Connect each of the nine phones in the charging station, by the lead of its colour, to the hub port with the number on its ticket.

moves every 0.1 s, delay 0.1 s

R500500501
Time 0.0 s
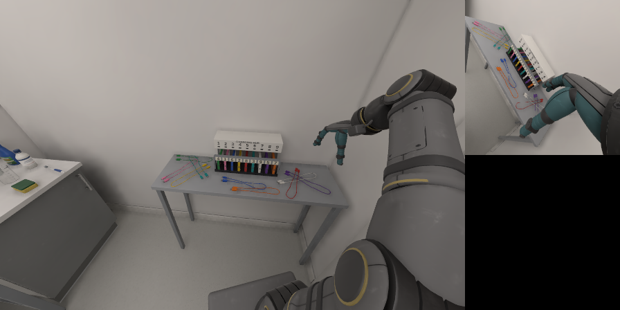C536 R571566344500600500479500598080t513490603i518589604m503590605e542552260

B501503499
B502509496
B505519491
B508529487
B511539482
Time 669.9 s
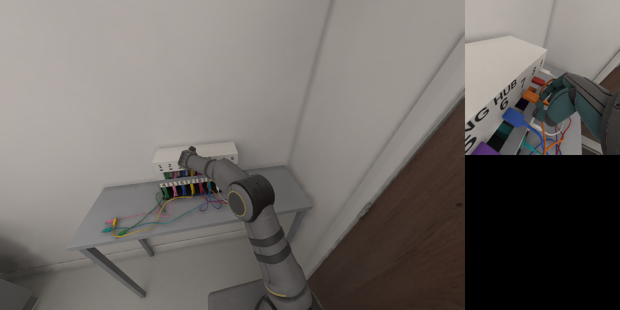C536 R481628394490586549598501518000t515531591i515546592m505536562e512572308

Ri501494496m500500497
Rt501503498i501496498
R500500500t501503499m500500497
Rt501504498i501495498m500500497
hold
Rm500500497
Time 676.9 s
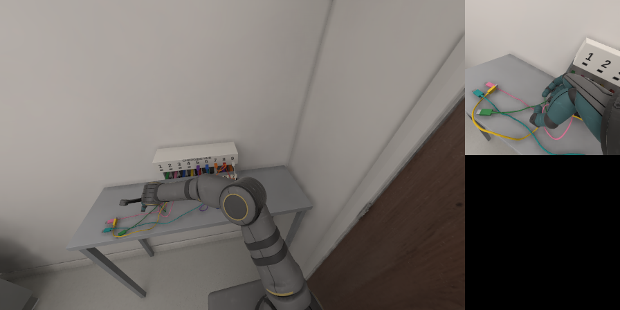C536 R404642349457589483465500594012t514522590i514557591m505537562e506576309

R458534488499472502500
R462531490499475502500
R472524493499481502500
R481517496500487502500
R491509498500493501500
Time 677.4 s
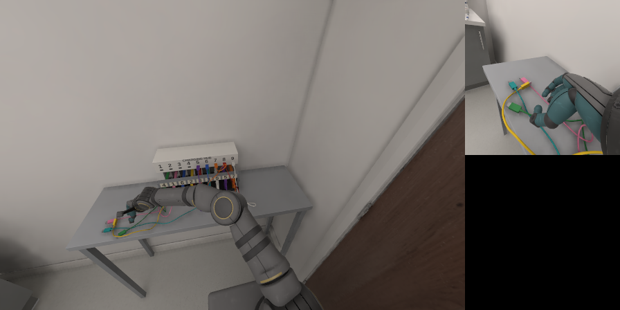C536 R389654344464588468435500576012t514522590i514557591m505537562e499598317

hold
R500500500
hold
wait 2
R497504497500498501500
R492508493500496501500
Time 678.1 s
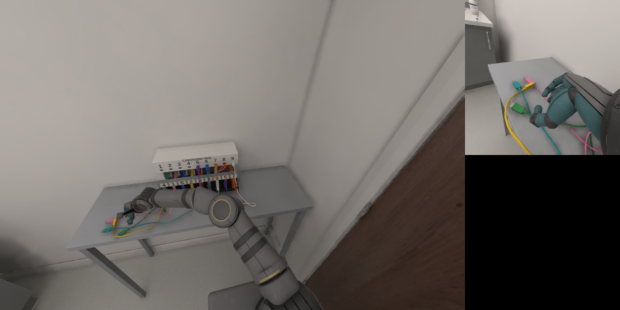C536 R388656344464587467433500574012t514522590i514557591m505537562e497600318

R486514488500494500500
R483516486500493500500
R482518484500492500500
R482518485500492501500
R487518487500494500500
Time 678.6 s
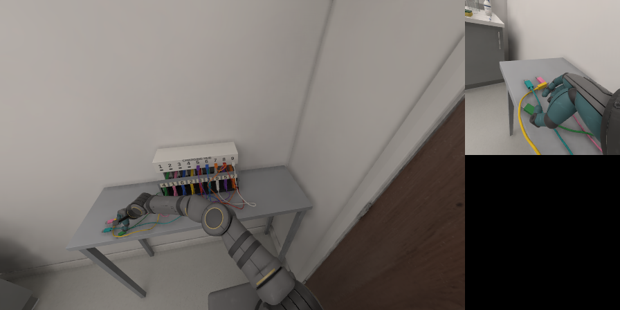C536 R380663337468587464425500566012t514522590i514557591m505537562e490610314

R491516490
R496514492
R497512494
R499511495
R499510497
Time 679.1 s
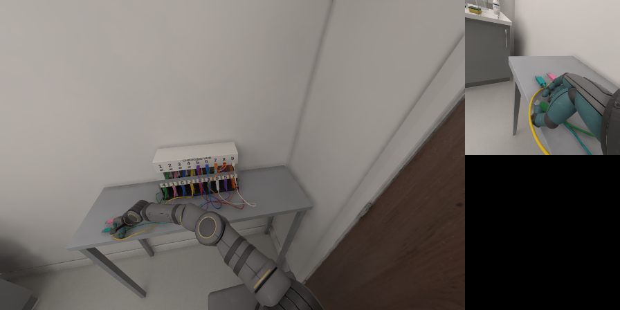C536 R377670334469587463423500564012t514522590i514557591m505537562e487615311

R501506500499501499500
R502503502497503498500
R505500505496506497500
R507500507496508497500
R508499507497509497500
